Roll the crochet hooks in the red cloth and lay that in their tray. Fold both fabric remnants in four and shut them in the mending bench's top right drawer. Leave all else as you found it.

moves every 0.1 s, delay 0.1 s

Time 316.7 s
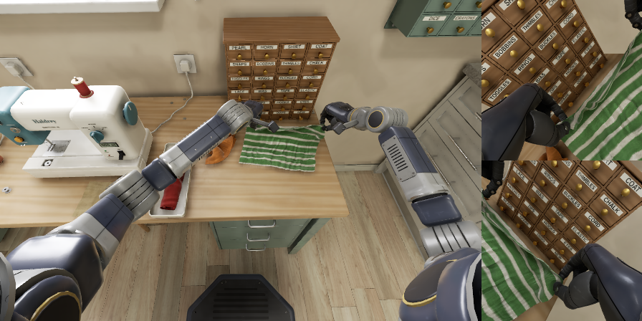C555 R571637385492597523469476592000t516541622i517554623m507545563r490543556l478542551e599604275 L510638389509597522464524410000t516459623i516444624m506455563r490457556l478458551e437605302 E500555

R494506491499501500500 L495509497498501500500
R494507491499501500500 L495508498499502500500
R494507491499501499500 L495508498499502501500
R494506491499501499500 L495507497499502501500
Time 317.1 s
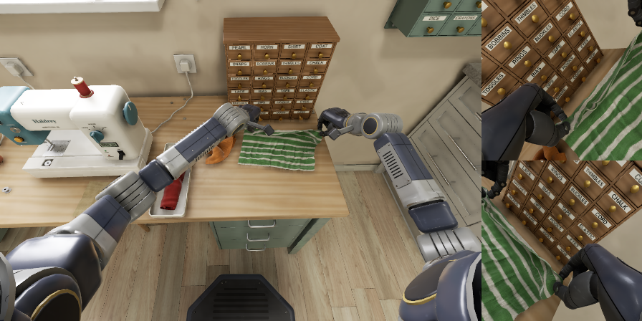C555 R569640382493598521470478593000t516541622i517554623m507545563r490543556l478542551e598606272 L508642388509598520461522410000t516459623i516444624m506455563r490457556l478458551e435605302 E500555

R495506491499501500500 L495506496499502500500
R495506490 L495506496499502500500
R494506490499500500500 L496505495498501501500
R495505490499501499500 L496505493498501501500
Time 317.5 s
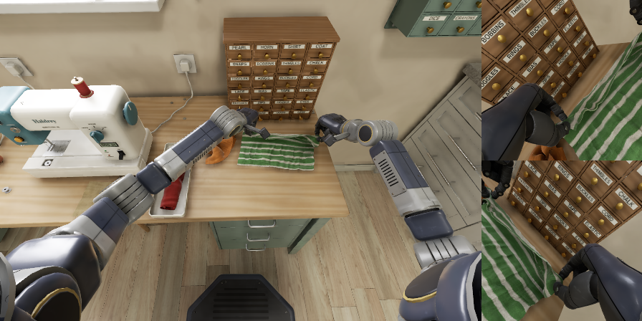C555 R567643378493598520470479593000t516541622i517554623m507545563r490543556l478542551e597609269 L507645387508598518459520411000t516459623i516444624m506455563r490457556l478458551e434606300 E500555

R496506490499501500500 L496505492499502501500
R496506489499501500500 L496505491499502501500
R495506489 L496505491
R495506489499501499500e499503494 L496505491498501500500
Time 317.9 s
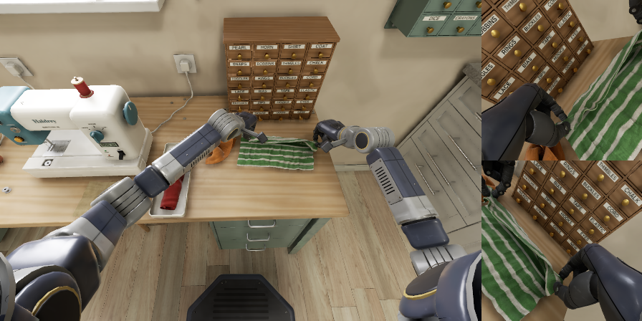C555 R565646374494598518472481594000t516541622i517554623m507545563r490543556l478542551e595612266 L505648384507599515456517412000t516459623i516444624m506455563r490457556l478458551e433608299 E500555

R496506490 L496505491498502501500
R497505490 L497505491498502501500
R496506490499500500500 L497505491
R497506490499501500500 L497505492499502500500
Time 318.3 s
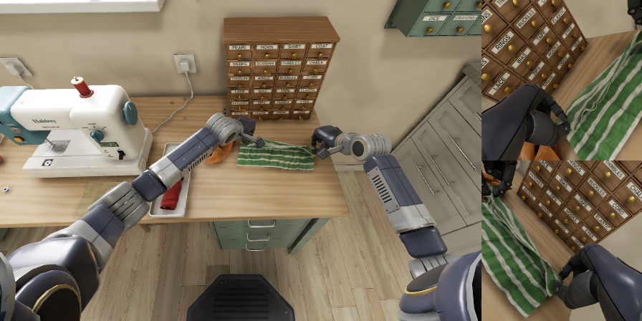C555 R564649370495598517472482594000t516541622i517554623m507545563r490543556l478542551e594614262 L504650380507599513454514412000t516459623i516444624m506455563r490457556l478458551e431609297 E500555

R497507490 L497505492499502501500
R497507490 L497505492499501501500
R497507490 L498506492498501501500
R497507490500501500500 L498506493
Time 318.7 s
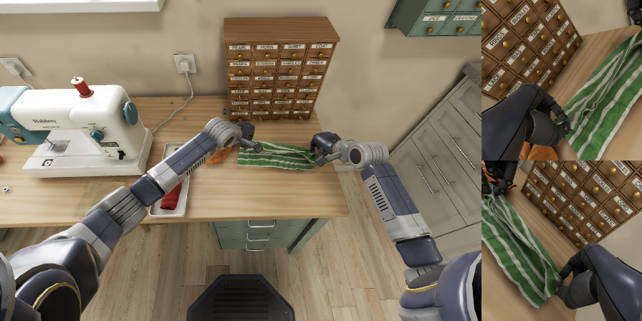C555 R563652366495598517473483595000t516541622i517554623m507545563r490543556l478542551e592617258 L503653377506599511453512413000t516459623i516444624m506455563r490457556l478458551e430611295 E500555

R498507490 L498506493499501501500
R498507490 L498505492499501501500
R498506491 L498505493
R498505493 L498505494499501500500
